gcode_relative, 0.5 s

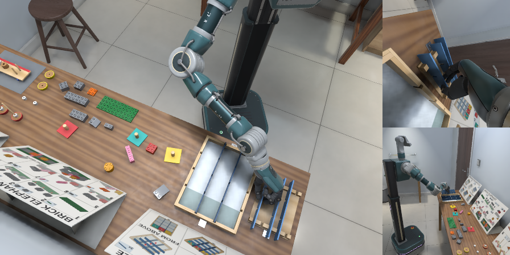R 648 -124 31, 51 -25 -82, 45 89 1, 11, tips 15 35 123, 23 61 125, 6 61 124, -10 40 65, -21 39 59. Base. Camera 816 -410 901, -46 7 -89, 9 100 3

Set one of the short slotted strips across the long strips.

G91 G1 X0.2 Y0.2 Z-1.3 A0.0 B0.0 C0.0 S9.4
M100 (thumb) 0.4 4.8 0.4
M100 (index) 0.2 -3.3 -0.5
M100 (middle) 0.0 -4.2 -0.1
